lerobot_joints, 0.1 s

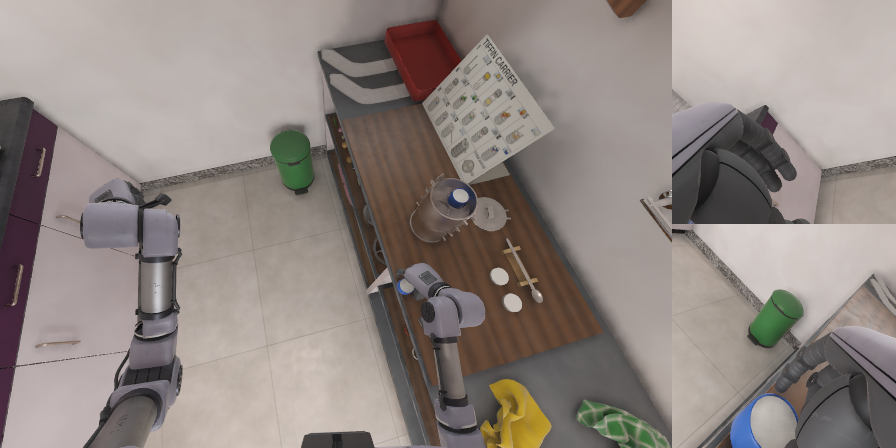R joints -25 2 120 20 -62 -30, 322 -229 48, 0 0 -100, 89 46 0, 41, tips 15 8 124, 24 84 126, 5 43 74, -11 40 66, -27 38 60. L joints 9 23 116 -13 -87 43, 499 460 295, 18 18 -97, -71 -66 -25, 32, tips 16 -23 125, 23 -71 125, 5 -70 125, -13 -71 122, -33 -72 109. Torso joints 569. Base. Camera 216 -2 856, 36 -1 -93, -3 -100 0
{"right_j1.pos": -24.8, "right_j2.pos": 2.1, "right_j3.pos": 119.6, "right_j4.pos": 19.5, "right_j5.pos": -61.9, "right_j6.pos": -30.1, "right_grip.pos": 43, "right_thumb_x.pos": 15.1, "right_thumb_y.pos": 8.1, "right_thumb_z.pos": 124.2, "right_index_x.pos": 23.9, "right_index_y.pos": 84.3, "right_index_z.pos": 125.8, "right_middle_x.pos": 5.0, "right_middle_y.pos": 43.5, "right_middle_z.pos": 74.5, "right_ring_x.pos": -11.3, "right_ring_y.pos": 40.0, "right_ring_z.pos": 65.7, "right_little_x.pos": -27.1, "right_little_y.pos": 37.8, "right_little_z.pos": 59.5, "left_j1.pos": 8.5, "left_j2.pos": 23.2, "left_j3.pos": 115.7, "left_j4.pos": -12.7, "left_j5.pos": -86.6, "left_j6.pos": 43.5, "left_grip.pos": 34, "left_thumb_x.pos": 15.5, "left_thumb_y.pos": -22.9, "left_thumb_z.pos": 124.6, "left_index_x.pos": 22.6, "left_index_y.pos": -70.6, "left_index_z.pos": 125.3, "left_middle_x.pos": 5.0, "left_middle_y.pos": -70.1, "left_middle_z.pos": 125.2, "left_ring_x.pos": -12.9, "left_ring_y.pos": -70.7, "left_ring_z.pos": 121.9, "left_little_x.pos": -33.2, "left_little_y.pos": -71.6, "left_little_z.pos": 109.1, "t1.pos": 568.8, "forward.pos": 0.0, "left.pos": 0.0, "turn_left.pos": 0.0}

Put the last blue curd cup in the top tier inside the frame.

{"right_j1.pos": -24.8, "right_j2.pos": 2.1, "right_j3.pos": 119.5, "right_j4.pos": 19.5, "right_j5.pos": -61.7, "right_j6.pos": -30.2, "right_grip.pos": 42, "right_thumb_x.pos": 15.1, "right_thumb_y.pos": 9.1, "right_thumb_z.pos": 124.2, "right_index_x.pos": 23.9, "right_index_y.pos": 83.3, "right_index_z.pos": 125.8, "right_middle_x.pos": 5.0, "right_middle_y.pos": 43.1, "right_middle_z.pos": 74.5, "right_ring_x.pos": -11.4, "right_ring_y.pos": 39.7, "right_ring_z.pos": 65.6, "right_little_x.pos": -27.3, "right_little_y.pos": 37.3, "right_little_z.pos": 58.8, "left_j1.pos": 8.5, "left_j2.pos": 23.2, "left_j3.pos": 115.7, "left_j4.pos": -12.6, "left_j5.pos": -86.6, "left_j6.pos": 43.5, "left_grip.pos": 34, "left_thumb_x.pos": 15.4, "left_thumb_y.pos": -23.1, "left_thumb_z.pos": 124.5, "left_index_x.pos": 22.5, "left_index_y.pos": -71.2, "left_index_z.pos": 125.4, "left_middle_x.pos": 5.0, "left_middle_y.pos": -70.1, "left_middle_z.pos": 125.2, "left_ring_x.pos": -13.0, "left_ring_y.pos": -70.2, "left_ring_z.pos": 122.1, "left_little_x.pos": -32.9, "left_little_y.pos": -71.9, "left_little_z.pos": 109.0, "t1.pos": 568.8, "forward.pos": -0.1, "left.pos": 0.1, "turn_left.pos": 0.0}
